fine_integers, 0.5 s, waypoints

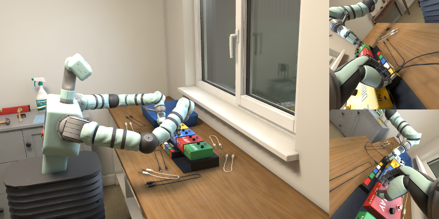R 611 -77 147, 0 0 -100, 2 100 0, 18, tips 13 24 104, 20 55 105, 5 55 106. L 593 153 87, -1 0 -100, 1 100 0, 5, tips 13 -31 104, 20 -47 105, 5 -49 105. Base. Camera 58 -1715 804, 27 92 -29, 95 -30 -5
61088,-7715,14684,237,31382,0,1839,1272,2412,10437,2004,5494,10545,524,5528,10560,59288,15313,8732,-152,-31346,-19,489,1348,-3057,10430,2041,-4683,10533,486,-4928,10528,0,0,0

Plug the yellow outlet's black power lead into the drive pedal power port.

61078,-7727,14601,234,31391,0,1869,1252,2392,10438,1999,5477,10541,526,5510,10553,60925,15844,8532,-269,-31351,28,0,1451,-5058,9630,1773,-3794,10205,486,-3929,10028,62,73,3
